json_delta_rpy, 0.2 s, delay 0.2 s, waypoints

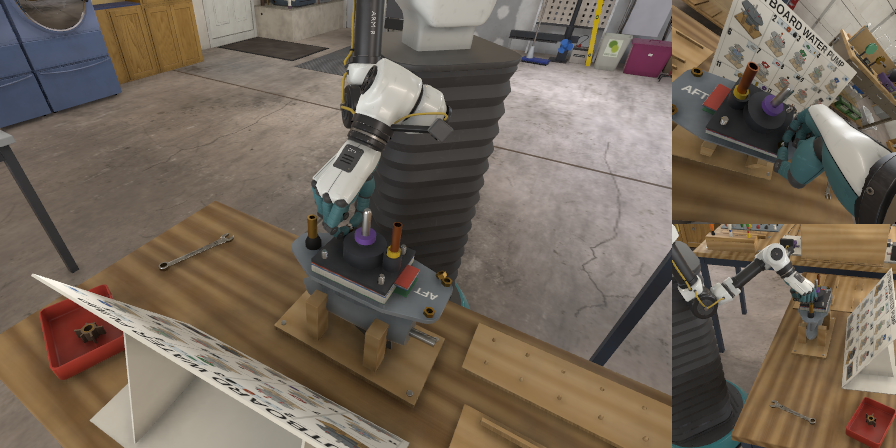R 443 -337 192, 0 0 -100, 59 -81 0, 2, tips 17 34 106, 18 58 107, 6 43 72, -10 40 64, -21 39 57. Base. Camera 891 -458 562, -77 18 -61, 21 98 1

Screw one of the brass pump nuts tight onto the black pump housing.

{"arm": {"position": {"x": 0.1, "y": 2.2, "z": 0.6}, "rotation": {"roll": 0.0, "pitch": 0.0, "yaw": -26.5}, "grip": 0.00, "thumb": {"thumb_x": 1.0, "thumb_y": 11.0, "thumb_z": -5.0}, "index": {"index_x": 2.0, "index_y": -11.0, "index_z": -6.0}, "middle": {"middle_x": 0.0, "middle_y": 0.3, "middle_z": -2.1}, "ring": {"ring_x": -0.1, "ring_y": 0.4, "ring_z": -1.8}, "little": {"little_x": 0.9, "little_y": 0.0, "little_z": -1.8}}, "base": {"forward": -0.1, "left": -0.3, "turn_left": 0.0}}
